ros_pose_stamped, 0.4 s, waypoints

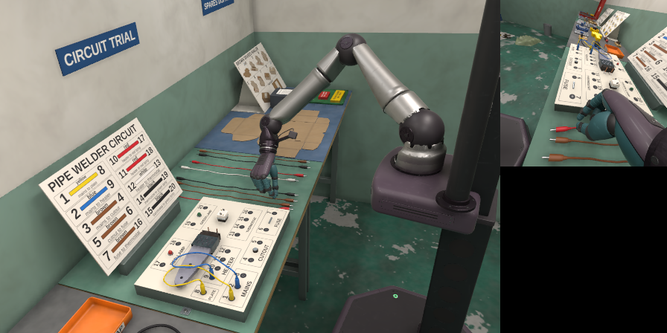R 470 109 842, -34 5 -94, 14 99 0, 0, tips 15 39 125, 21 55 126, 6 44 75, -10 40 67, -21 39 59. Base. Camera -59 1083 1591, 46 -73 -50, -86 -50 -7
pose: {position: {x: 0.4699, y: 0.1094, z: 0.8416}, orientation: {x: -0.069, y: -0.982, z: -0.014, w: 0.173}}
gripper: {position: 0.0000}
thumb: {thumb_x: 0.0148, thumb_y: 0.0392, thumb_z: 0.1246}
index: {index_x: 0.0206, index_y: 0.0551, index_z: 0.1256}
middle: {middle_x: 0.0064, middle_y: 0.0435, middle_z: 0.0745}
ring: {ring_x: -0.0099, ring_y: 0.0401, ring_z: 0.0666}
little: {little_x: -0.0209, little_y: 0.0393, little_z: 0.0592}
base: {forward: 0.0000, left: 0.0000, turn_left: 0.000}

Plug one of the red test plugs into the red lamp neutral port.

pose: {position: {x: 0.4701, y: 0.1113, z: 0.8187}, orientation: {x: -0.043, y: -0.984, z: -0.009, w: 0.174}}
thumb: {thumb_x: 0.0153, thumb_y: 0.0394, thumb_z: 0.1250}
index: {index_x: 0.0206, index_y: 0.0553, index_z: 0.1247}
middle: {middle_x: 0.0064, middle_y: 0.0436, middle_z: 0.0746}
ring: {ring_x: -0.0100, ring_y: 0.0401, ring_z: 0.0659}
little: {little_x: -0.0215, little_y: 0.0397, little_z: 0.0585}
base: {forward: -0.0001, left: 0.0005, turn_left: 0.000}
